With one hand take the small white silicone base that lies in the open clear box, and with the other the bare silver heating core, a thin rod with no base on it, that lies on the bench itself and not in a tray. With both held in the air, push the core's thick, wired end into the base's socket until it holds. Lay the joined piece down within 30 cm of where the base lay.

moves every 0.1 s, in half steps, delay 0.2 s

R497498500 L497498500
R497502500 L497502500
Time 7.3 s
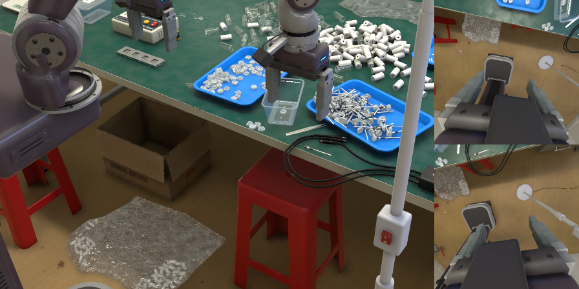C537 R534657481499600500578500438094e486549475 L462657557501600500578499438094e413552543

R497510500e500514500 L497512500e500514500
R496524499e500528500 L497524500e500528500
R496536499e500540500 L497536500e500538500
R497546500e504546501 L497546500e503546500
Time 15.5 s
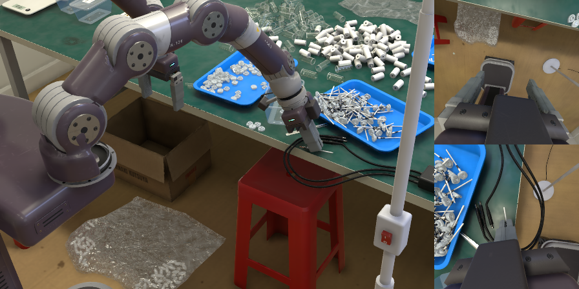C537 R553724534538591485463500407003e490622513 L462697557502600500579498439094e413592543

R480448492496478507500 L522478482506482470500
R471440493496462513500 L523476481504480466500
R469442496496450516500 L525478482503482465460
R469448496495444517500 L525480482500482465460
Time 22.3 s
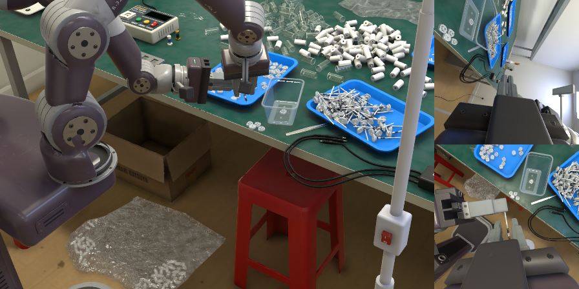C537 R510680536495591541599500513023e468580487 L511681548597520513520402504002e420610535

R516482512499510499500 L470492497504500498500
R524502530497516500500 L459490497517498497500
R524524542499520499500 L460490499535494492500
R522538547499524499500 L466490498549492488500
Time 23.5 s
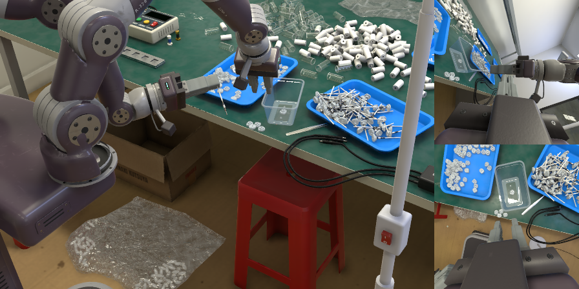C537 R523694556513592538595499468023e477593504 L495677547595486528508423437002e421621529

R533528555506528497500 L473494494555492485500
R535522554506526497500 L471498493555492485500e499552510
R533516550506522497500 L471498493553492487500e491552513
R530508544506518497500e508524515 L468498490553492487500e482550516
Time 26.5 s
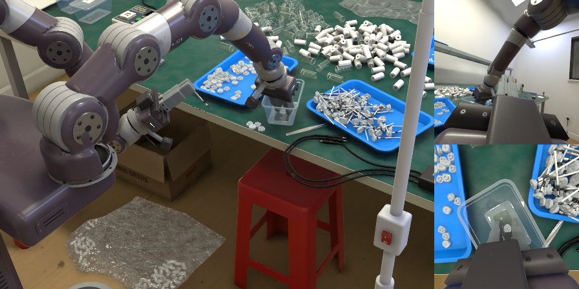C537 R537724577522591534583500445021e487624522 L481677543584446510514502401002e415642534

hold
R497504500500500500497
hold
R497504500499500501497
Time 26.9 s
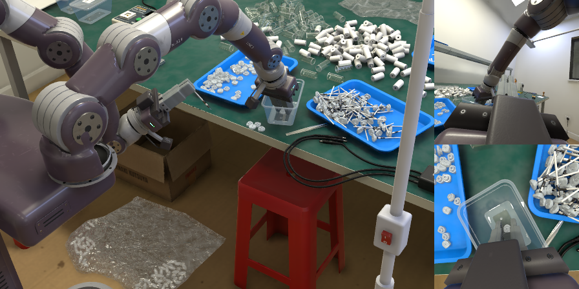C537 R538724577523591534583500445016e487624522 L481677543584446510514502401002e415643534

hold
R496504499500500500497
hold
R496504499500500500497
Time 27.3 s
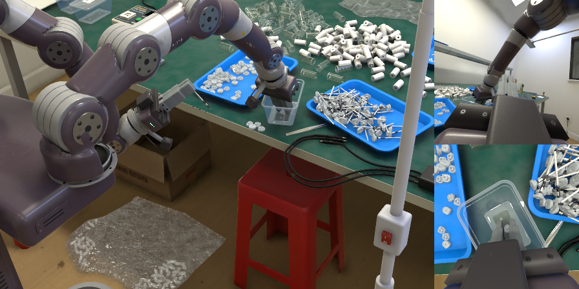C537 R538724577522591534583500445014e487624522 L481677543584446510514502401002e415642534

hold
R496504499500500500497
hold
hold
R496504499499500501495 L497498500500500500504
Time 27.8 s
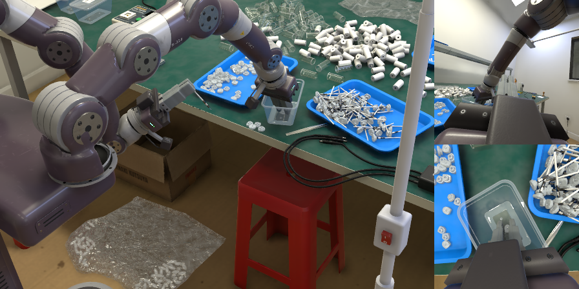C537 R538724577523591534583500445013e487624522 L481677543584446510514502401002e415642534

R496502499
R496494499
R496482499500500500504
R497454500
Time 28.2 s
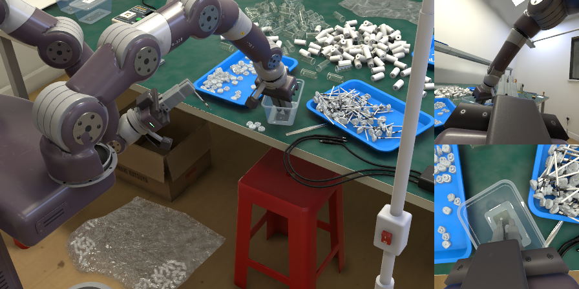C537 R537724577522592534583500445012e487624522 L481677543584447510514502401002e415642534

R497428497
R490408490
R479402481497496500500
R468428467488476495500
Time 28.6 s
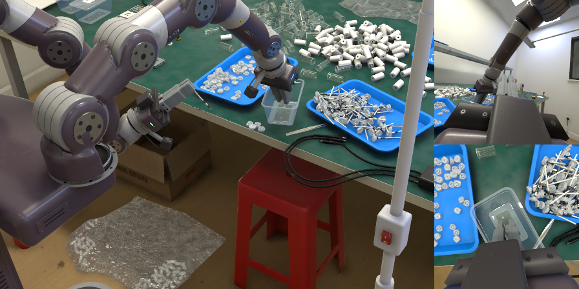C537 R537711576523591534583500445011e484614519 L481677543584447510514502401002e415642534

R457466458480454489500
R456492456474438487500
R460498460471430487500
R465498465473428488500
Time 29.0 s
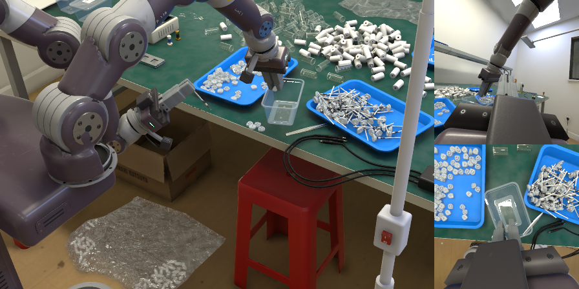C537 R529701569520593530595489471011e479602515 L481677543584446510514502401002e415642534

R465498465473426491500
R466494466474426492500
R468490467477424492500
R471484470479424494500
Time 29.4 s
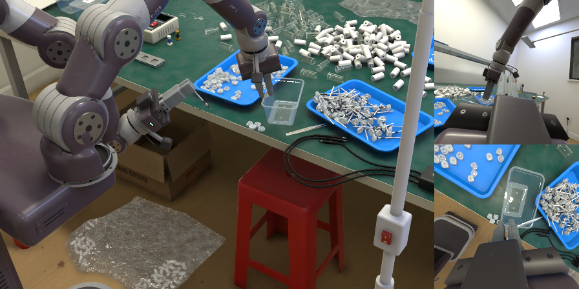C537 R523701562513597521595482525011e477599513 L481677543584447510514502401002e415642534

R471480473479424497500
R472476474480424498500
R471474476482424499500 L500498500
R472472477483426501500 L506492500
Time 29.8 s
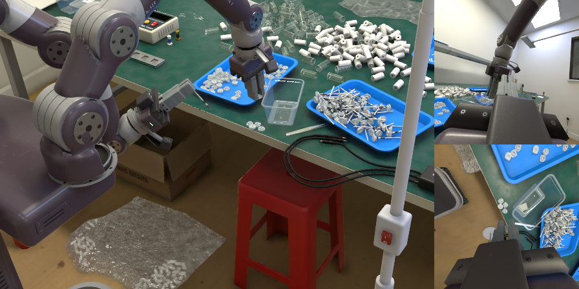C537 R517697556507599512566486574011e475595511 L481677543584447510514502401002e415642534

R472470474483424503500 L514486502499500501500
R471468473485422505500 L523480505497500503500e492484500
R469466474486426506500 L530476506496500504500e483484498
R471468476489444506500 L533474506495500506500e483484495
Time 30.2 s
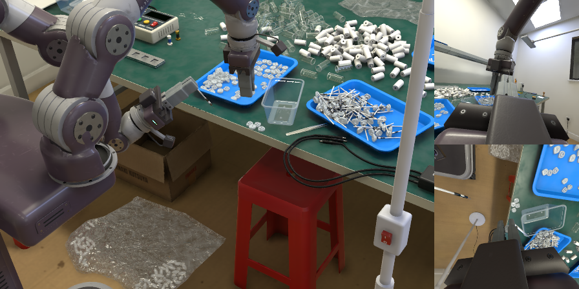C537 R512692551501600503516497599011e472591510 L485675544584447511514501401002e414641534

R474470478493464505500 L531476507495500506500
R484482485497482503500 L524480506496500504500
L514488502
L507492501499500501500
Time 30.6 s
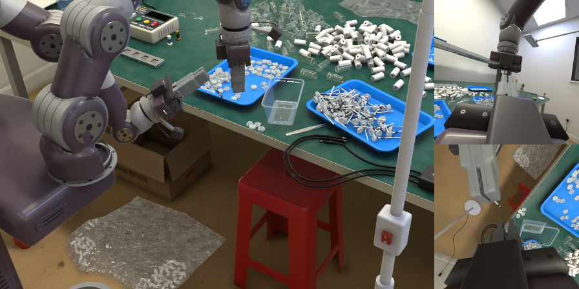C537 R507686547498600498487502599011e469587507 L491670545586450512513498401002e413637534

hold
hold
hold
hold
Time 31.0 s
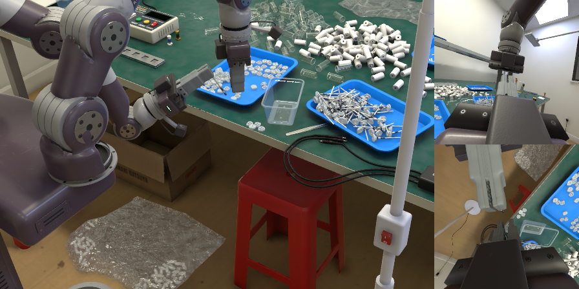C537 R507686547498600498487502599011e469587507 L493669545586451513513498401002e413636534

R497498500
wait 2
L500496503500500506490
L506494505500500508500
L512490505500500511500
L519486504500500511500
L521484503500500508500
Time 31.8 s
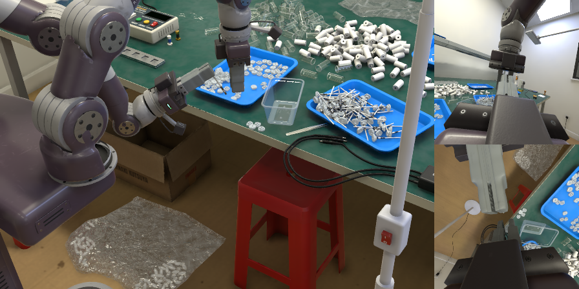C537 R507686547498600498487502599011e469587507 L494668546589456513513499401002e412633534

L520484502
L517484502
L513486501
L507492501
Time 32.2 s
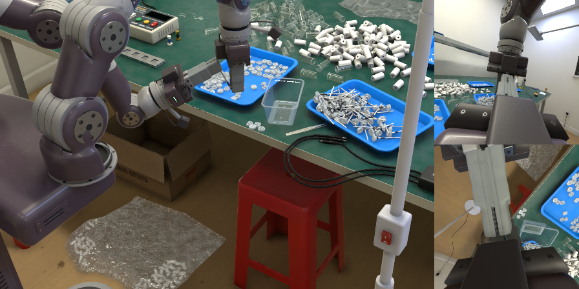C537 R507686547498600498487502599011e469587507 L499665547590459513513499401002e413630534

L503494500
hold
hold
hold
hold
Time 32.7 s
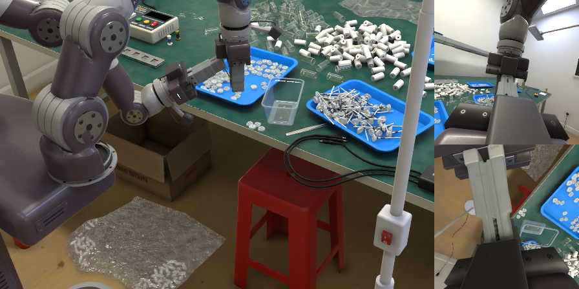C537 R507686547497600498487502599011e469587507 L500665547590459513513499401002e413630534

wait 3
L501494501500500497500
L501492501500500494500
L503492503501500493500
L503492503501500493500
hold
L500494500
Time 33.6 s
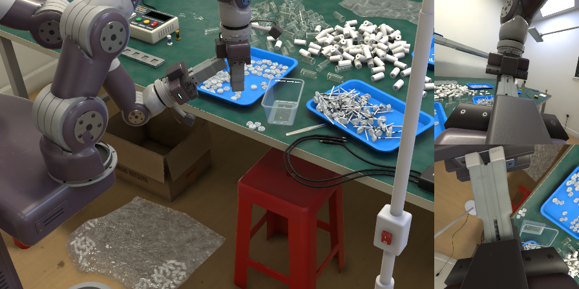C537 R507686547497600498487502599011e469587507 L501664547589456512513499401002e414632535

L500492500
hold
hold
L500494500
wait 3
L501492501
L503490500
